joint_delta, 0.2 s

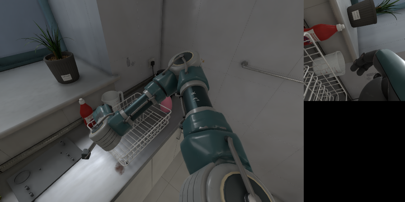R joints 103 55 -127 129 16 -93 79, 522 -264 264, 28 -60 -75, 94 3 33, 62, tips 15 8 124, 24 85 126, 6 85 126, -10 40 66, -21 39 59. Torso joints 807. Base. Head -50 40. Camera 109 -69 718, 49 -59 -64, -77 -64 0

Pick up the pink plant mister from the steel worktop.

R436604494493324561420499t500500500i500499500m500499500r500500500l500500500 T498 B500500500
